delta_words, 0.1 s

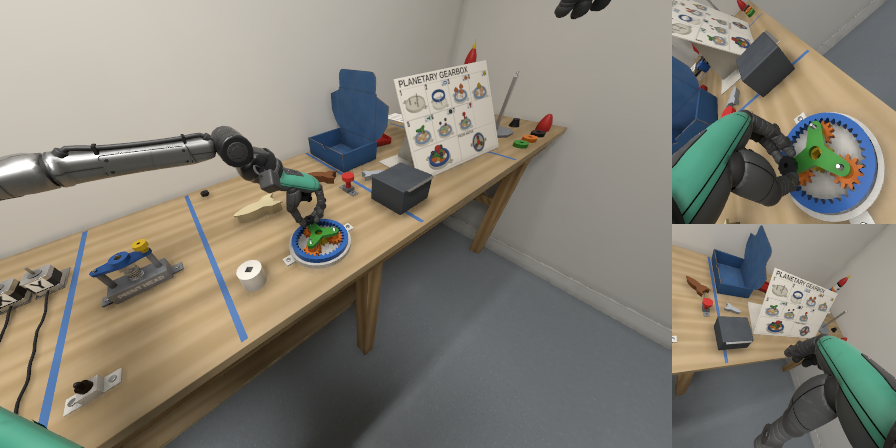R 238 -4 264, 0 100 1, 9 -1 100, 96, tips 15 -12 123, 21 106 124, 4 106 125, -13 107 122, -28 104 102. L -84 327 399, -1 100 0, -83 -1 -56, 16, tips 15 -30 124, 24 -61 125, 5 -62 125, -10 -43 56, -22 -42 50. Base. Camera 384, -4 66 75, 100 7 0

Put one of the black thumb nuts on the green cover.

R right 0 L left 1 down 2 cw 24 close 15t502476491i497512496m500513494r500500500l500500500 B500500500
